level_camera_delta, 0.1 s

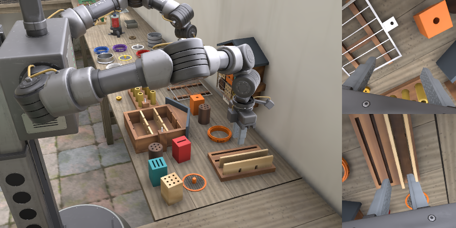R 228 642 853, 0 100 0, 25 0 -97, 28. L 63 637 1326, 0 100 0, -41 0 -91, 76. Base. Camera 1585, 0 54 84, 100 0 0

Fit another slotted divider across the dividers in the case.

R522501507500501501500 L500501501 B500500500
